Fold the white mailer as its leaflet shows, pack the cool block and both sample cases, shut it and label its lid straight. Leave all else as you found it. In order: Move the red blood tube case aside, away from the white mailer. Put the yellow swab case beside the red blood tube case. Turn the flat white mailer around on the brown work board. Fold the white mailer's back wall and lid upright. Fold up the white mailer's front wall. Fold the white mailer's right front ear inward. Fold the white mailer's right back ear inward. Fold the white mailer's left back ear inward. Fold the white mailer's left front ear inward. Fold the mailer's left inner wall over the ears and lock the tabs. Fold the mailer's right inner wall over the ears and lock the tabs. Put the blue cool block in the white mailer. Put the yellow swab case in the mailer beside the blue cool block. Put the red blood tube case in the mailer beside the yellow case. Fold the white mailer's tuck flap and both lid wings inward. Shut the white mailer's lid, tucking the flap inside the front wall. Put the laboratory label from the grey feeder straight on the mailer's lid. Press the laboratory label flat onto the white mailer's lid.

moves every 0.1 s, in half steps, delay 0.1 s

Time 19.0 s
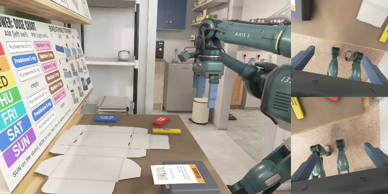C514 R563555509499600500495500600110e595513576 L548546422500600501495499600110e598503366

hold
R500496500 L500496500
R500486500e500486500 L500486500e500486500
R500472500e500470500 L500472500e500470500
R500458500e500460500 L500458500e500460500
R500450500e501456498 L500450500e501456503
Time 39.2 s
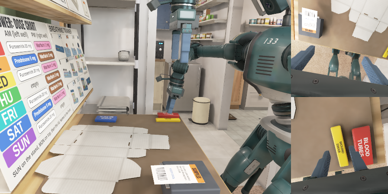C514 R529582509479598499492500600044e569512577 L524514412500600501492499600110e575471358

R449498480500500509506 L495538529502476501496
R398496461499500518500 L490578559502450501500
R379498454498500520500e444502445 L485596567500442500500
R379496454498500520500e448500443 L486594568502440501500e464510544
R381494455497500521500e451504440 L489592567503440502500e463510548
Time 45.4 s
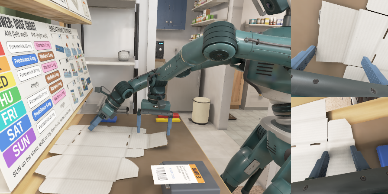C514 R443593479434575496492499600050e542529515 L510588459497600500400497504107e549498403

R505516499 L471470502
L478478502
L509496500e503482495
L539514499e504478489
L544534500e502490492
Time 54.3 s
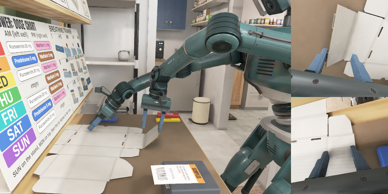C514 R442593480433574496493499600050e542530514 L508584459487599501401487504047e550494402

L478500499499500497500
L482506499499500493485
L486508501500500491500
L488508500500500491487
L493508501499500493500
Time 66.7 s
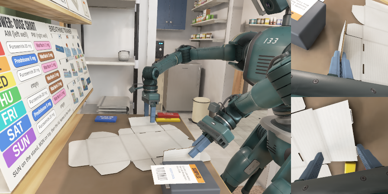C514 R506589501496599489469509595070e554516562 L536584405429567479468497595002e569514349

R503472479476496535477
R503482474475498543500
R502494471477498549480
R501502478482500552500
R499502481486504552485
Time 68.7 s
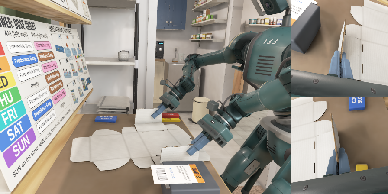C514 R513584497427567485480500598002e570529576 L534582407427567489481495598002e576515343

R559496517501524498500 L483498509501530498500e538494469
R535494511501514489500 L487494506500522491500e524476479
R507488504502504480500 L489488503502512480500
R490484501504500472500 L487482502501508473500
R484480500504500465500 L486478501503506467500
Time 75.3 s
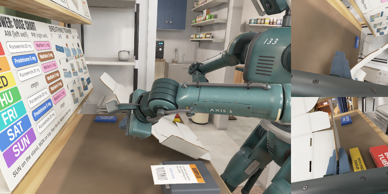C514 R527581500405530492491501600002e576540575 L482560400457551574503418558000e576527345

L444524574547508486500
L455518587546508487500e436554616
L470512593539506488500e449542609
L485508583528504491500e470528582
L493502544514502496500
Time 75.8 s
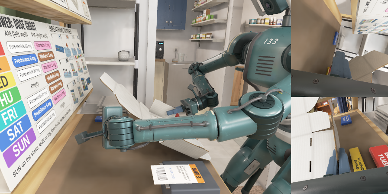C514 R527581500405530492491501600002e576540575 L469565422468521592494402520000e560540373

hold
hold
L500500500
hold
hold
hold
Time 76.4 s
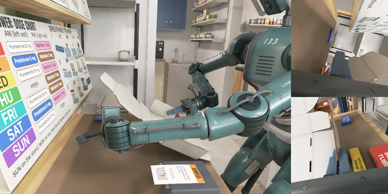C514 R527581500405530492491501600002e576540575 L469565425468518593493402517000e560540375

L502500501
hold
hold
L529452505508510502500
R499502502502500501500 L558406508514522503500
R496504500503500495500 L554418506511524501500
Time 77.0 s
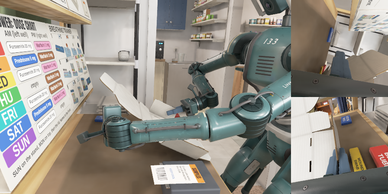C514 R527581500405530492491501600002e576540575 L473558426473514595495401513000e563540368

R491506500503500486500 L535456506503522499500
R488508500503500479500 L527480509500522500500
R487508499502500471500 L529492510497524501500
R487510499503502467500 L536500509493526501500
R487512499504502465500 L543502513488530500500
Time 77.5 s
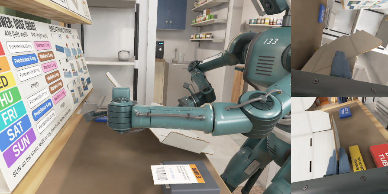C514 R524583500413548492491500600002e574535576 L483549428494513599498401513000e561536369

R488510500502502469500e481474496 L554502515484532500500
R491508500500502475500e483476497 L564496518481532501500
R496506500502500485500 L570492522476526502500
R497502498500500491500 L576490527469522506500
L582496533466520508500
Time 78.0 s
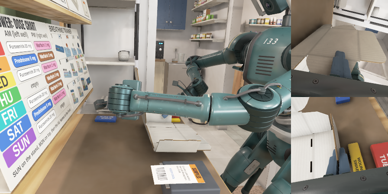C514 R522586500426566493491500600002e571531576 L500548433520531593505405531000e563533363

R500498500500502500500 L584504534464518507500
L586516535460514505500
R500500500 L580526534461512503500
L563542531462510502500
L543562529465506501500e486486513
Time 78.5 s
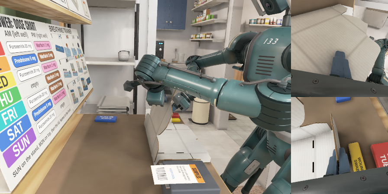C514 R522585500426567493491500600002e571530576 L522552442529562572516422561000e565528358

L514576524470502504500
L487584518474502508500
L469584510479498509500
L460576505483492509500
L467564506483484509500
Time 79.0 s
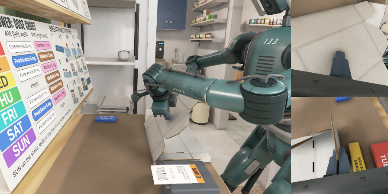C514 R522586500426567493491500600002e571531576 L521573447526580554519441578000e560530366

L477554508480476511500
L491540508477470512500
L502528508478468510500
L509526508482464511500e499488493
L512530507486464508500e501492494
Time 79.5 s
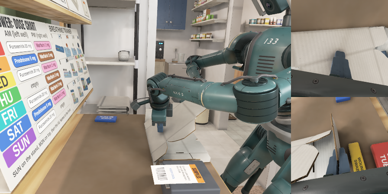C514 R522585500426567493491500600002e571530575 L517583449505591541503459591000e560528366

L515528506492478502500
hold
hold
hold
hold
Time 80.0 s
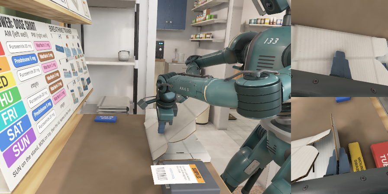C514 R522585500426567493491500600002e571530575 L517584449496593537492463593000e560527365

hold
hold
hold
hold
R497500501 L509520508
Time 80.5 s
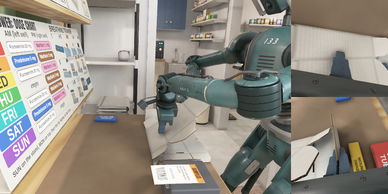C514 R522586500426567493491500600002e571530575 L518584449496593537492463593000e560527365

hold
hold
hold
hold
hold
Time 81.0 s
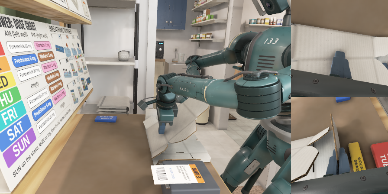C514 R522586500426567493491500600002e571530575 L518584449497593536492463593000e560527365

hold
hold
hold
hold
hold
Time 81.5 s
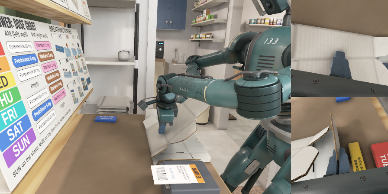C514 R522586500426567493491500600002e571530575 L518584449497593536492463593000e560527365

L501506505508520493500
L498492503519538488500
L504474498527542485500
R497500501 L514454492533538487500
L522430485537530484500
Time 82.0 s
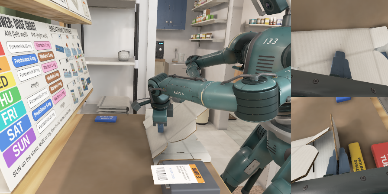C514 R522585500426567492490501599002e571530576 L518581448515586548511450586000e561530365

L523410481537520484500
L510394474541510489500
L493388468544500495500e522490462
L466408467543494497500
L441434466540490498500
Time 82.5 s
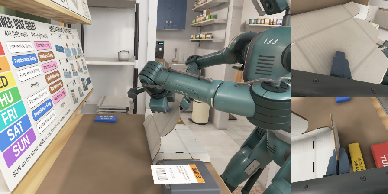C514 R522585500426567493491500600002e571531575 L520554441528561574515421559000e566529357

L428464468539486497500
L425486462533486494500
L434502435519486495500
R500500500500500500524 L449512404505486499500
R500500500 L470516386497486501500
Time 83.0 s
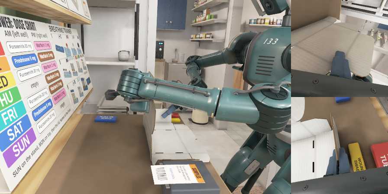C514 R522586500426567493491500600002e571531575 L501548428519537591506407537000e564532360

L493520388495486501500e528490459
L538518418495488501500e561500429
L577514449493488501540
L577516493479488504500
R502500501501500498514 L557526533461488508500
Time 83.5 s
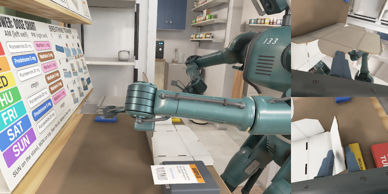C514 R522585500426567493491500600026e571530575 L509551405507543590502410543003e581531343

R510484506502500485500 L545540555449488508500
R521462512503498470500 L539550561445486508500
R524444511506496457500 L533536560448486510500
R517438510505498450500 L526532559452486512500
R516454496510480458500 L511536557452486512500e451476530
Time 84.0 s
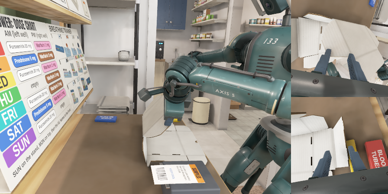C514 R526576502444583495490500599040e570520578 L521559419492578562501438579040e582524340

R524480479514452471500 L498540556452486512500
R529496473516436479500 L490542554450486511500
R529500473517432482500e482484487 L486544552450486511500
R529500473516430484500e479484484 L483550546456488512500
R529500473516432484500e476488482 L484558537465490510500
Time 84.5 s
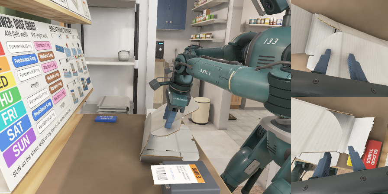C514 R533572496471595488443493582040e566515575 L520571434478596518494480598040e563521359

R533506459515438495500e466498467 L484566523478494506500
R537516436513446510500e450508446 L485574510
R538524425514450520500e441510434 L488570500
R536522424512450523500 L497560498
R536532433510450522500 L501556498499500497500
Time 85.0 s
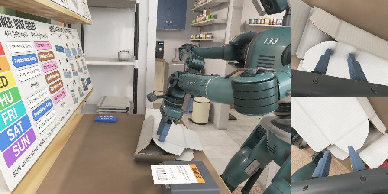C514 R542575481473595488410479539040e552516559 L516586439473596505491493599040e559526366

R535552446511452520500 L500566496
R523570467511452520500 L499572497
R492502502499502497500 L493506501501500498500
hold
L493506501500500500500
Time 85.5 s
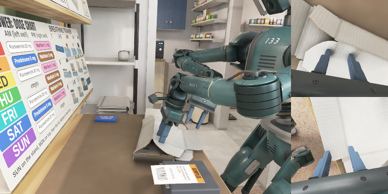C514 R548581472465593486407468516040e549520552 L516587439472596505491492599040e559527366

hold
hold
hold
hold
hold
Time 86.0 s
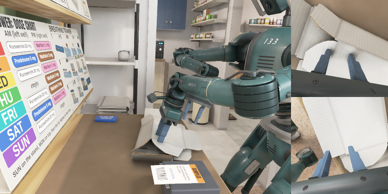C514 R547581473467593486406469517040e549520552 L515586439471596505491493599040e559527367

hold
hold
hold
R487472515493528496500
R472448533484554491500
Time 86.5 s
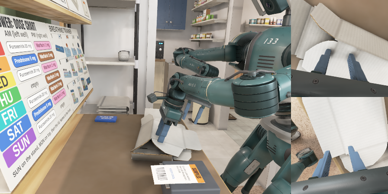C514 R547580473467593486407470520040e549519554 L515586439471596505491493599040e559527367

R466448547480564491500e533476560
R465460558479566493500e543482566
R464476567479566497500e553494569
R463490569478564499500e557496565
R461494572478564502500e561498562
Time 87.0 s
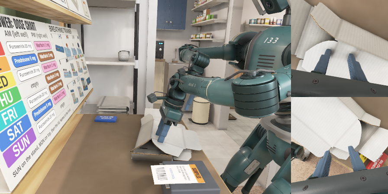C514 R538569489465593489435484575040e562516571 L515586439471596505491493599040e559527367

R460494574479564504500
R462498575480564507500
R461508572481564510500
R464528563484558512500
R472550549488546514500
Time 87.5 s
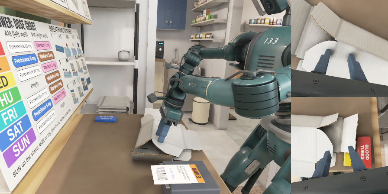C514 R528570509454588495490501600040e577517583 L515586439471596505491493599040e559527367

R491558525492524526500
R504554505497506537496
R508542498496496539500
R504532500494492535481
R502520501496494523500
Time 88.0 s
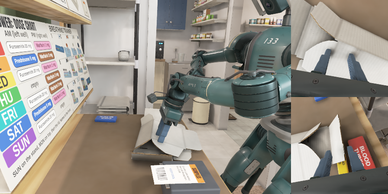C514 R527583514431572497503507600032e585525585 L515586439471596505491493599040e559527367

R498508499499498511483
R496500491501500503500
R496506491505502499492e476506486
R494508490508504498500
R495510493511508497494
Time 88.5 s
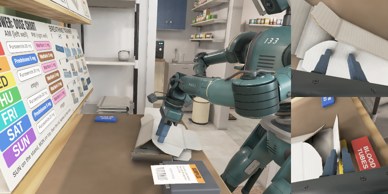C514 R527583511425565494500509600011e582527584 L515586439471596505491492599040e559527367

R495510488512508495495
R494512490515508495500
R494514487514508496500
R494516487512508495500
R495516493
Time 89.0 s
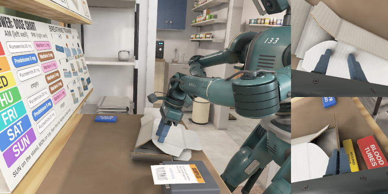C514 R526582506425566503507503600003e573532576 L515586439471595505491493599040e559527367

hold
hold
R496514500 L498492496510506494500
R497514498502498497500 L497476494519514488500
R499514495502496497500 L494460490528520484500
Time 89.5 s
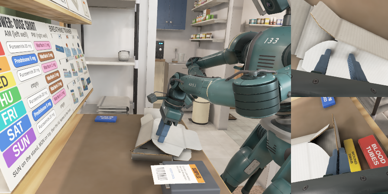C514 R526582505425566506509501600003e571533575 L515585439474596510494488599040e561526364

R499514493502492497500 L492448486534522480460
R503514490499490497500 L490440481540524479500
R505514487499488497500 L487438479542524478500
R507514483499486495500 L479440476543524481500
R507514483499488495500 L475444474542524483500
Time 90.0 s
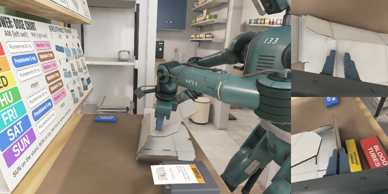C514 R526582503424565502502499600003e572533576 L513570434497589545509455589011e567526355

R507514483499488495500 L470452472542524483500
R510514483499488495500 L467458470539524483500
R507514488499492495500 L466468471536522486500
R508514491499494495500 L468476475531520490500
L479488484517512494500
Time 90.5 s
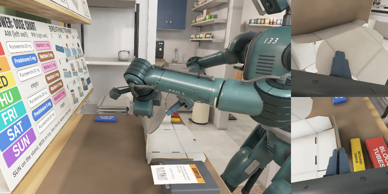C514 R527582501424565497495499600003e572532576 L504558426521565573517424563000e562528362

L491496495505504499500
R506514494
hold
hold
hold
L499504497
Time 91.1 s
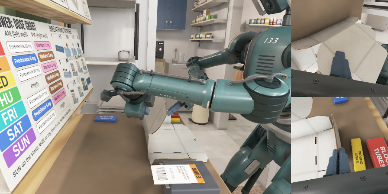C514 R527582501424565496494499600003e572532576 L503557425525561575518421558000e561528363

hold
hold
hold
R510512494 L507476476500490504500
R516510493 L514450455500480512500
R521508491 L532438456502472517500e574484406
